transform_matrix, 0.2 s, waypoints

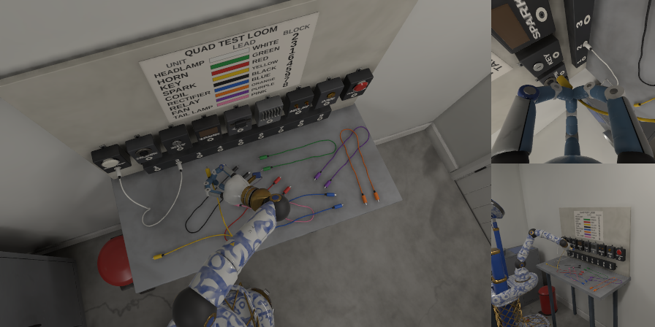R 565 -156 227, 66 59 -47, -75 46 -48, 0, tips 0 -7 131, 6 3 133, -9 2 134. Base. Camera 261 -171 1225, 30 -10 -95, -32 -95 0
matrix: 0.070 -0.745 0.663 0.565 -0.669 0.458 0.586 -0.156 -0.740 -0.485 -0.466 0.227; gripper: 0.000; thumb: 0.000 -0.007 0.131; index: 0.006 0.003 0.133; middle: -0.009 0.002 0.134
base: 0.000 0.000 0.000

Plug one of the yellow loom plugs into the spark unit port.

matrix: 0.064 -0.739 0.670 0.600 -0.662 0.471 0.583 -0.178 -0.747 -0.481 -0.459 0.197; gripper: 0.014; thumb: 0.000 0.007 0.119; index: -0.017 -0.010 0.108; middle: 0.015 -0.009 0.109
